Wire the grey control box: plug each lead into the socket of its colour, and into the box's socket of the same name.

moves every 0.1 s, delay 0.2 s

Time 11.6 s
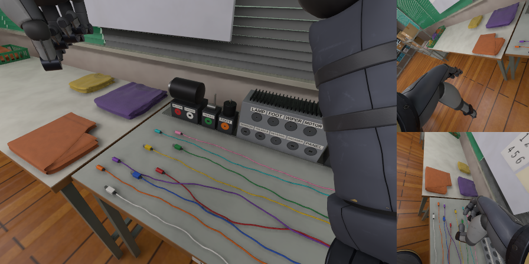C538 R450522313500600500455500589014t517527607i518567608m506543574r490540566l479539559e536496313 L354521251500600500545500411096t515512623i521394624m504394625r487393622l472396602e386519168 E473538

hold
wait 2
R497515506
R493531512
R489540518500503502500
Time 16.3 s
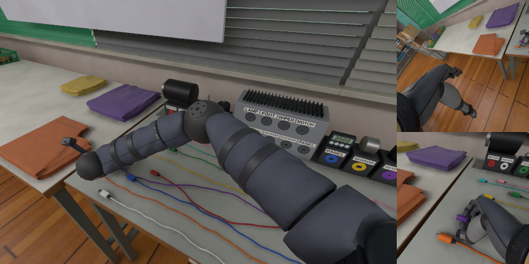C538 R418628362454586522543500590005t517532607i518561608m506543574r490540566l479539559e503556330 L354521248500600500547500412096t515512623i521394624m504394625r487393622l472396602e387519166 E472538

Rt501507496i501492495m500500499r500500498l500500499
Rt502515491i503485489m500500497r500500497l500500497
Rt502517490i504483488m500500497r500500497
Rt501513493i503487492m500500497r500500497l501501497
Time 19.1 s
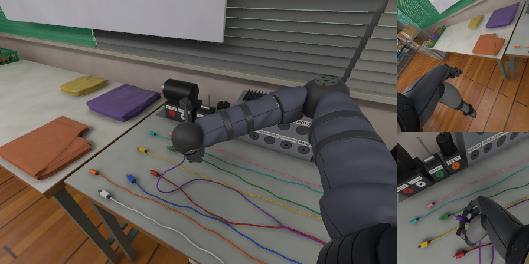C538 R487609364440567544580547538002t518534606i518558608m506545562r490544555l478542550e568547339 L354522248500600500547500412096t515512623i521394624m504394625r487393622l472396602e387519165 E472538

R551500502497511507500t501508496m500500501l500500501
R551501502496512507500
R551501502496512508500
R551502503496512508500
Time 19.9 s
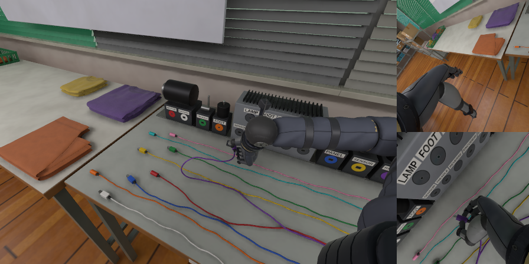C538 R532610366443559558573568504003t518534606i518558608m506545563r490544555l478542551e610556313 L354522248500600500547500412096t515512623i521394624m504394625r487393622l472396602e387519165 E472538

R543508507495515509500e517511467
R536509508496514509500e512510474
R530510508496514509500
R522511508496512508500
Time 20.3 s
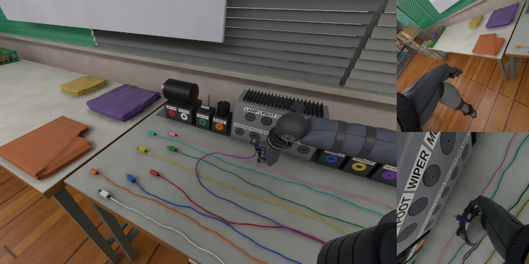C538 R552612370449555565562577484003t518534606i518558608m506545563r490544555l478542551e621559296 L354521248500600500547500412096t515512623i521394624m504394625r487393622l472396602e387519166 E472538

R515511508497509506500
R508507507
R504502506
R501499504500500500500
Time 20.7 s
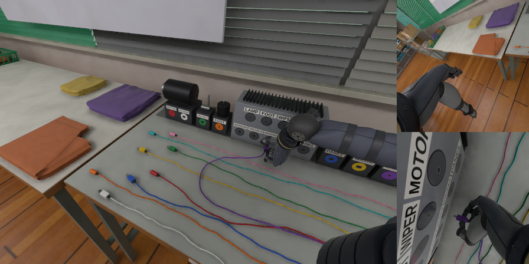C538 R561617373453553571550582471003t518534606i518558608m506545563r490544555l478542551e623561291 L354521248500600500547500412096t515512623i521394624m504394625r487393622l472396602e387519165 E472538

R501499502
hold
hold
hold
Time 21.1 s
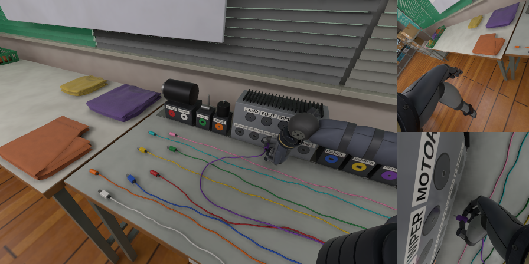C538 R561617375453553571550582471003t518534606i518558608m506545563r490544555l478542551e623561291 L354521248500600500547500412096t515512623i521394624m504394625r487393622l472396602e387519165 E472538

R503499503499499500500t500507497i502490494r500499501
R505498506499498501500t500505498i502491495
R505499506499498501500i502492495
R504500506t500504498i502493496
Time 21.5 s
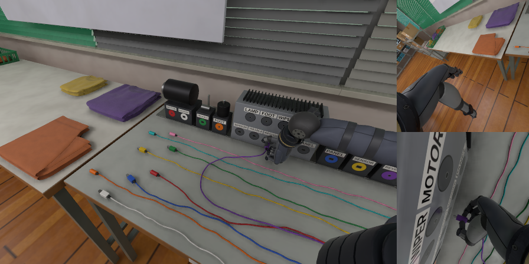C538 R562617376453554570550582471003t518534606i518558608m506545563r490543556l478542551e623561291 L354521248500600500547500412096t515512623i521394624m504394625r487393622l472396602e387519165 E472538

R503500505i501493496
R502499504 L500500500
R502499503
R502500504t500503499i501494497
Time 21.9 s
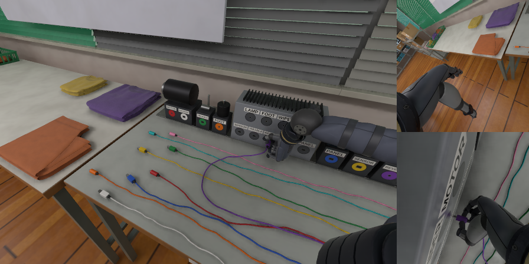C538 R564617378451554569550582471003t517534606i519558608m506545563r490543556l478542551e623561292 L354521248500600500547500412096t515512623i521394624m504394625r487393622l472396602e387519165 E472538

Rt500504498i501493496
Rt501505498
Rt502506497i502491495
Rt502507497i502490495
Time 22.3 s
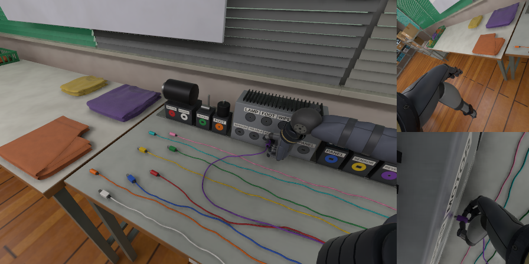C538 R564617379451554569550582471003t517534606i518558608m506545563r490543556l478542551e623560292 L354522248500600500547500412096t515512623i521394624m504394625r487393622l472396602e387519166 E472538

Rt501508496i502490494
Rt501509496i502489494
hold
Rt502509496
R501499502
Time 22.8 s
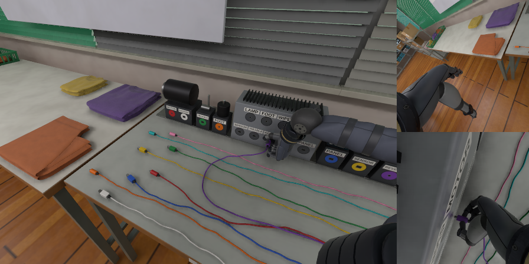C538 R564617379451554569550582471003t516534606i519558608m506545563r490543556l478542551e623560292 L354521248500600500547500412096t515512623i521394624m504394625r487393622l472396602e387519166 E472538

R502499503t503516492i503483489m500499501l501499501
R503499506t504524485i505476482
R503499508499501501500t504524484i505476481
R503498509t505525484i506475481
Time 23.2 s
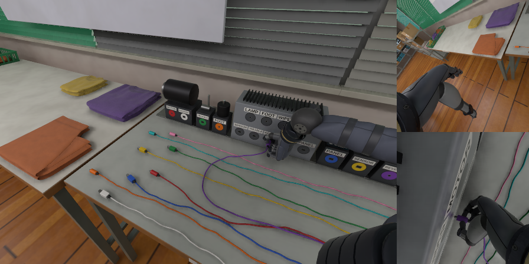C538 R564617379451554569550582471002t517534606i519558607m506545563r490543556l478542551e623560292 L354521248500600500547500412096t515512623i521394624m504394625r487393622l472396602e387519166 E472538

R504498510499501500500m500501499l500500499
R505498511499502500500t506524485
R505498510499501501500
R506498512499501501500t506524484i506475482
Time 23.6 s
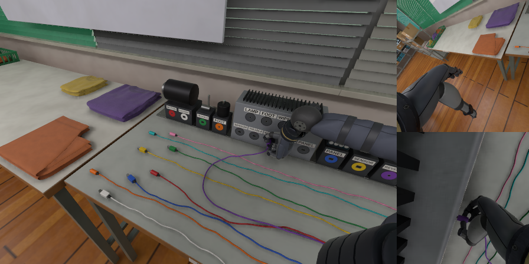C538 R565616381452555568549581468001t516535605i518558607m506545563r490543556l478541551e622560294 L354522248500600500547500412096t515512623i521394624m504394625r487393622l472396602e387519166 E472538

R506498513
hold
hold
hold
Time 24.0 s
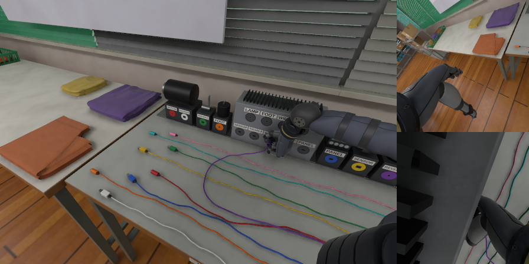C538 R566616382453557567547581465001t513536604i518558607m506545563r490543556l478541551e622560296 L354522248500600500547500412096t515512623i521394624m504394625r487393622l472396602e387519166 E472538

R502499505t504513493i503485492
R500500501t501500500i500499500
R499500501t500498500i500501500
Rt500497500i500501500
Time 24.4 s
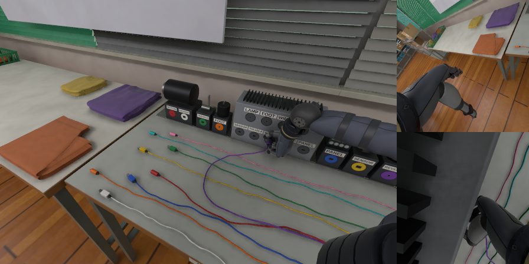C538 R566616381453556568547581466001t513536605i518559608m506545563r490543556l478541551e622560295 L354522248500600500547500412096t515512623i521394624m504394625r487393622l472396602e387519166 E472538

Rt500496499i500502499
Rt500497500i500502499
Rt500499500
hold
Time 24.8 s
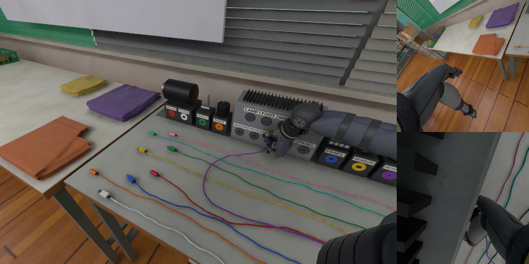C538 R565616381453556568547581466008t513531604i518562607m506545563r490543556l478541551e622560294 L354522248500600500547500412096t515512623i521394624m504394625r487393622l472396602e387519165 E472538

R501500499t501498500i499503500m500499503r500499502l500499501
R504496494t502497501m500499506r500498504l501498505
R506489488t503496501i499503500r500499503
R501481482501497498500t503497501i500502500m500500506r500499506
R492475479503494496500m500500505l500500502
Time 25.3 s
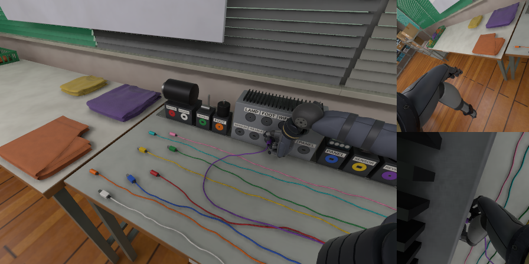C538 R566615379453556568547581466011t514529605i517565607m506544567r490541559l478539554e622560293 L354522248500600500547500412096t515512623i521394624m504394625r487393622l472396602e387519165 E472538

R481472477505490493500m500499505r500499505l500500502
R471473477506488492500r500500502e499503501
R463476479506487491500r500500502l500500502
R459480482506487491500
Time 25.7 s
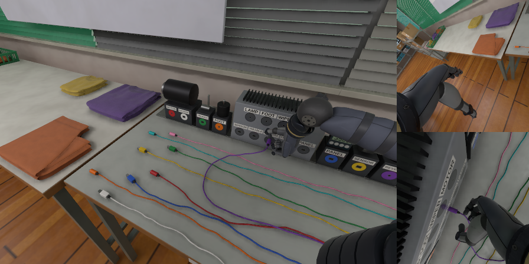C538 R559603369449556565558578478014t517527606i517567607m506543574r490540565l478539557e624562288 L354522248500600500547500412096t515512623i521394624m504394625r487393622l472396602e387519166 E472538

R457484484506487491500l500500502
R457486486506487492500
R461490489505490493500
R468493492503493495500
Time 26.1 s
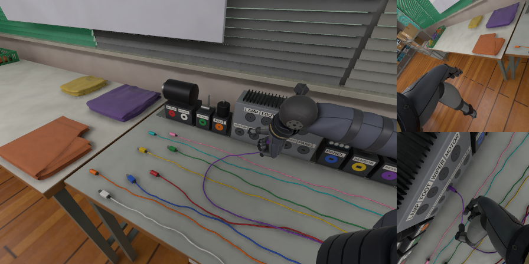C538 R543596362445557561570572495014t517527606i517567607m506543574r490540566l478539559e621559296 L354522248500600500547500412096t515512623i521394624m504394625r487393622l472396602e387519165 E472538

R481496495
hold
hold
hold
